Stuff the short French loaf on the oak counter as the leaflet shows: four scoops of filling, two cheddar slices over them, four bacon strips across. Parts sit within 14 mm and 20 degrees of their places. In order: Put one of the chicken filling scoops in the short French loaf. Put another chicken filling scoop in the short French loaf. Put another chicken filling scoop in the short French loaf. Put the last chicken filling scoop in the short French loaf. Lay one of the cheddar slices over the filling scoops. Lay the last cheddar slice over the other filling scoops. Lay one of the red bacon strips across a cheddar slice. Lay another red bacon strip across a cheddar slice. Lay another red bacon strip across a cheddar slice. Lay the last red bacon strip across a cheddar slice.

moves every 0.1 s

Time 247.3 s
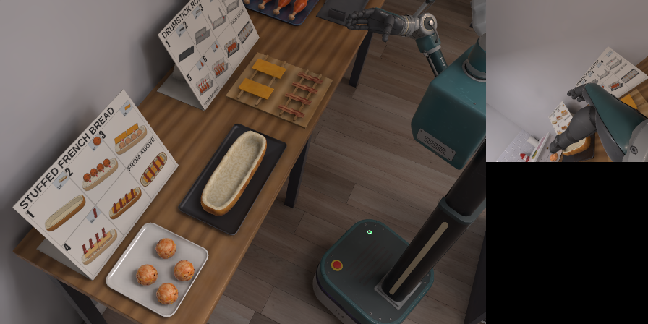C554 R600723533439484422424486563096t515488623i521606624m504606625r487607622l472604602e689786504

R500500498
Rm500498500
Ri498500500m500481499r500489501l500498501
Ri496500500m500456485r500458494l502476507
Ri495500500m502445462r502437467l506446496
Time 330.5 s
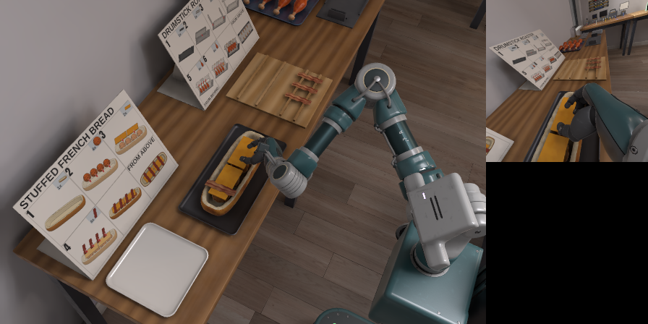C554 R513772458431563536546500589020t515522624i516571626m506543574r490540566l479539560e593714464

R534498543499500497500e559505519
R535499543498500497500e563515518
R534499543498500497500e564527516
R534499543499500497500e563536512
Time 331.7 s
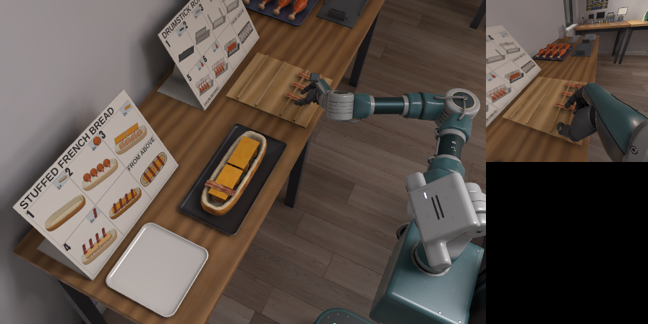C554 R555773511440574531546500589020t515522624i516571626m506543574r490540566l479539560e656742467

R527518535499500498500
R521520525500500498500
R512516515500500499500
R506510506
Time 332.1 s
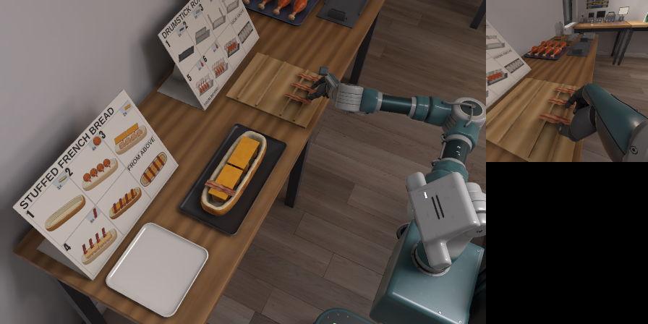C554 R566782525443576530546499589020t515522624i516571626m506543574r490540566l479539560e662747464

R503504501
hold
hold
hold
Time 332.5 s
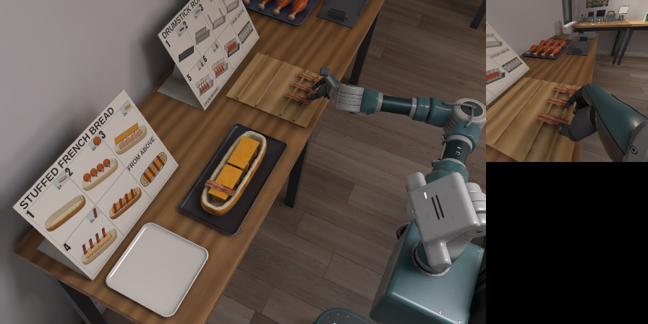C554 R567783526443576530546500589020t515522624i516571626m506543574r490540566l479539560e662747464

R496503501500501500500
R491508503
R484515506
R481520508500501500500
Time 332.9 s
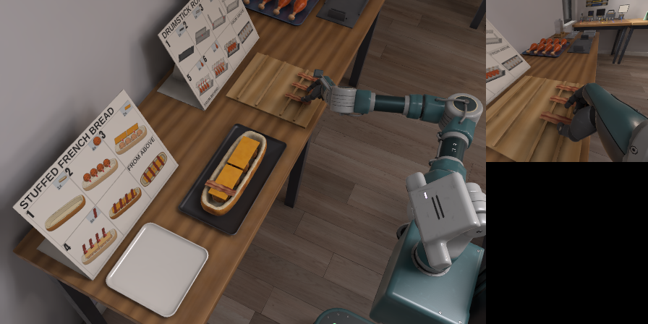C554 R563787528443576530546500589020t515522624i516571626m506543574r490540566l479539560e658744466

R485521506
R491517503
R497511501
R499505499
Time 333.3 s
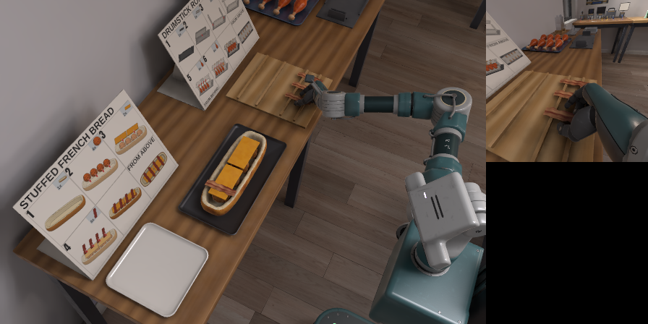C554 R559794530443577530547500588020t515522624i516571626m506543574r490540566l479539560e652742469

R500501499
hold
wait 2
Rt500505500i499494500
Rt500511500i500489500
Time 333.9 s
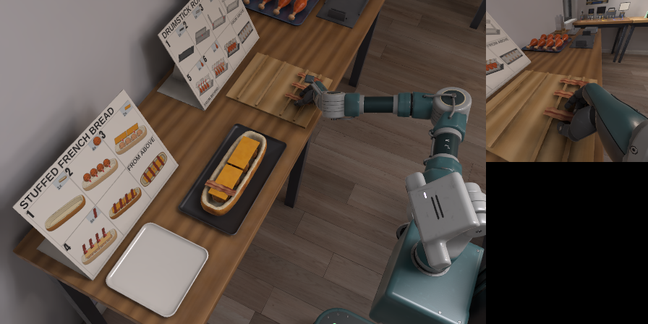C554 R558795530443576531547500588016t515525624i515569626m506543574r490540566l479539560e651742469

Rt500503500i500496499l500500499
Rt500508499i501492498m500500498r500500498l500501498
Ri501494498m500500497r500500497l501500497
Rt500505499i500495499m500500497r500500497l501501497
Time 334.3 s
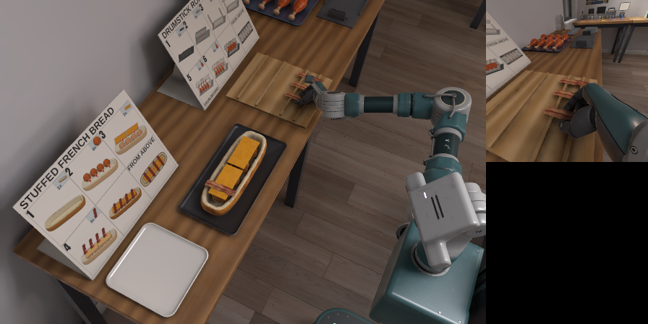C554 R558795530443576531547500588009t515529624i516563625m506543572r490540565l479539558e651742469

R500496498m500500497r500500497
R499489497t500505499m500500497r500500497l500500498
R498478495t501505499m500500497l500500498
R496467492501500501500i501495499m500500497r500501498
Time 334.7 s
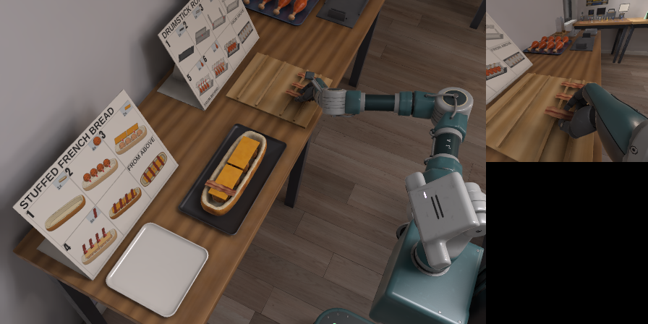C554 R558789529443576531547500588008t515530624i515563625m506544568r490540561l479540555e652742469

R491462483502500502500t501506499r500501498l500501498
R484463472502500503500m500501498
R477471461502500504500t501507498i501494498m500501498r500501498
R473482455502500504500t501507498i501492498m500501498l500501499
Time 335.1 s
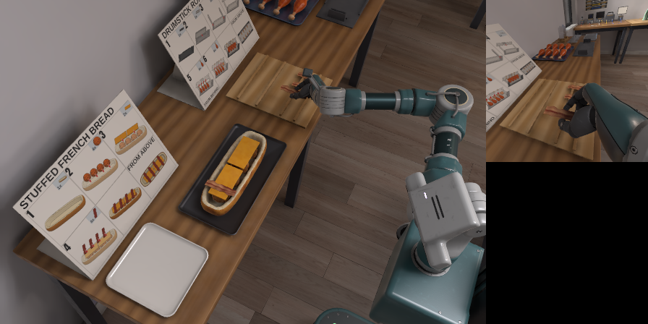C554 R550775517440573533547499588008t515530624i516563625m506544566r490541559l478541553e650740469

R471491452502500503500t501508498i501491498m500500498r500501498l500501498
R470496451502500503500t501510497i501490497m500500498
R470498451502500503500i501490497r499501498
R471500451502499504500t501511497i502489497
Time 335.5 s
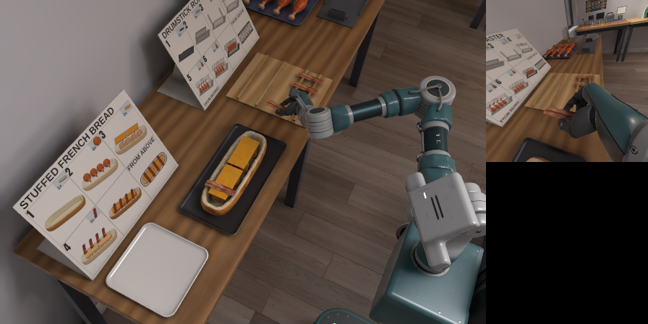C554 R539774500437569535548499588008t515531624i515562625m506545564r490542557l478542551e638735473

R471500451502499504500
R471500451501500503500t500507498i501493498r500501499
R470500450501500503500t500501500i499500500
R470500451502500503500t499493503i498507503m500499511r500498510l501497508
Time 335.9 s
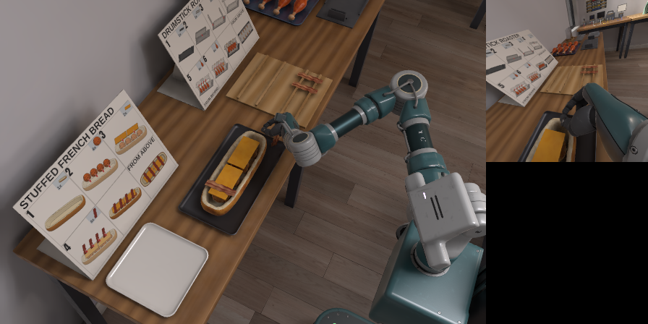C554 R524774477433564536547499588000t516539622i517554623m506544563r490543556l478541551e618731474

R471500451502500504500t499495502i499505502r500497510e446493492
R471500451502500504500t500502500i500498500m500500507r500498506l501499505e444493487
R471501451502499504500t500499501i500502501m500500502r500500502l500500502e444485481
R475503459t500498501m500500501r500500501e451482478
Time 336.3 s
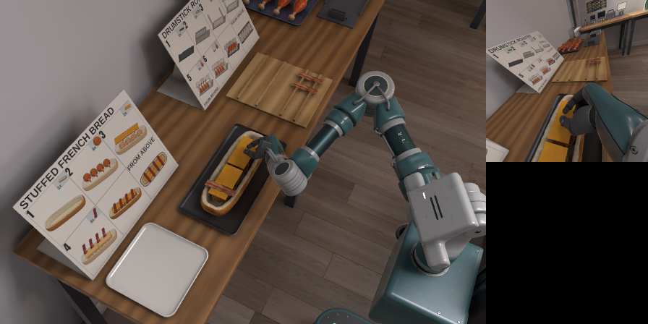C554 R511774458429560538547499588000t515536624i516558625m507543573r490540565l479539559e594727469

R487501477i499504501e474486486
R497500493500500500500
R502499500
hold
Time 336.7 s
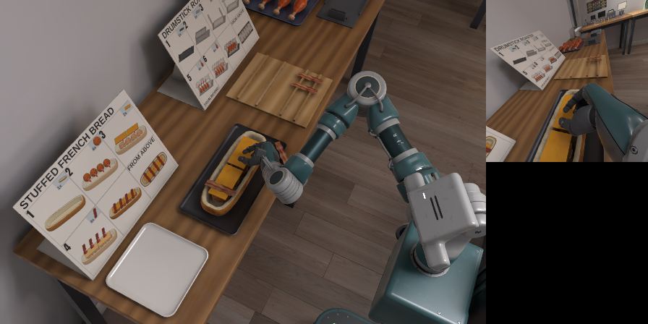C554 R510775455429559538547499588004t515533625i516560626m507543574r490540566l479539559e587723465

hold
R501499498t500501500
R507499500t500495500i500505500
R514499501500501500500t500489500i500511500
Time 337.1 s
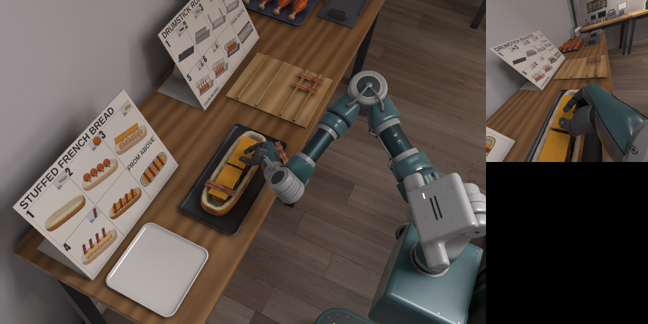C554 R511775455429559538547499588007t515531625i516562626m507543574r490540566l479539559e588723465

R519500502499504499500e509493502
R521500502499508497500e503488498
R521499501498513495500e497487495
R521500501496517494500e493486492
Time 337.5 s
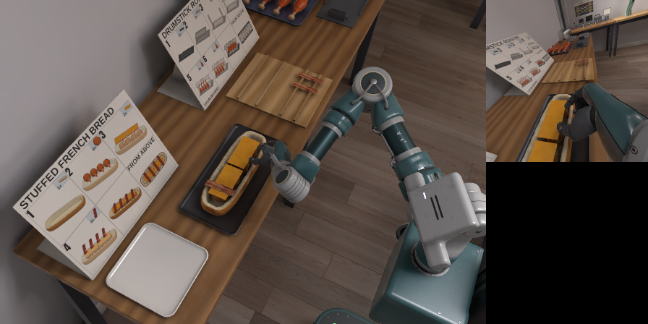C554 R520775456438564545558500581020t515523625i516571626m507543574r490540566l479539559e590719465

R521501502495519494500e493481490
R522501503495519494500e494478489
R522501503495519494500e496479489
R522502502494519494500e497482490
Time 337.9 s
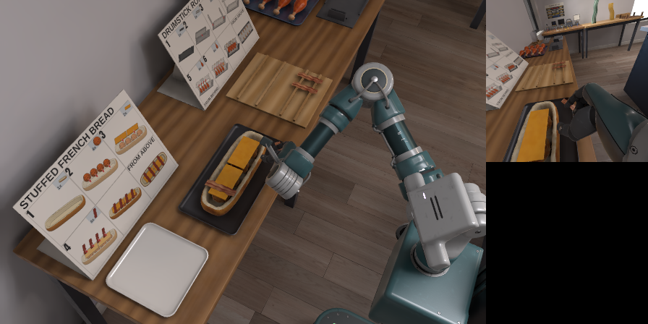C554 R530776458456572554578500563020t515522625i516571626m507543574r490540566l479539559e587711461

R521504502493519495500e499491495
R520505503493519495500e501499500
R520507503493518496500e501498499
R519509503494518497500e502498500
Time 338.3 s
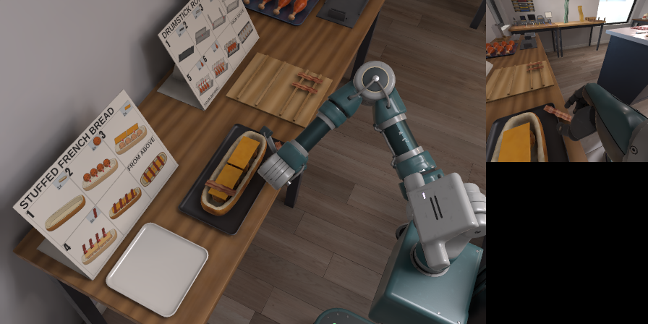C554 R539779459475580555591500540020t515522625i516571626m507543574r490540566l479539559e588708459

R517510502495514498500e503502502
R515511501496510498500
R510509501498505499500
R506505500499502499500
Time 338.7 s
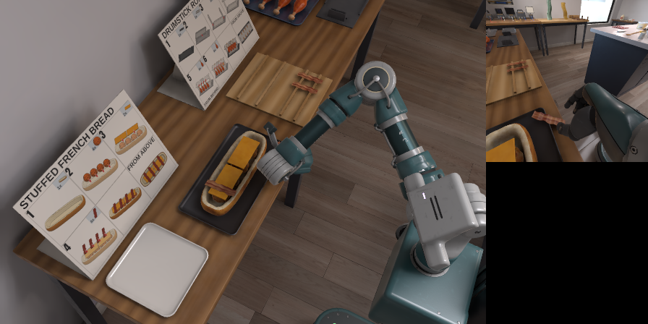C554 R544784460484583554596500529020t515522625i516571626m507543574r490540566l479539559e589709460

R502502499
R501500498500500500500
hold
hold
R498500504501498502500
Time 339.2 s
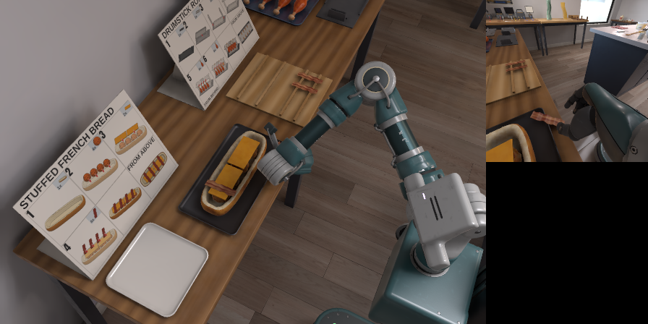C554 R544784460484583554596500528020t515522625i516571626m507543574r490540566l479539559e589710461

R496501511501496505500
R494505520501493510500
R493509525501491513500
R495516520501491513500
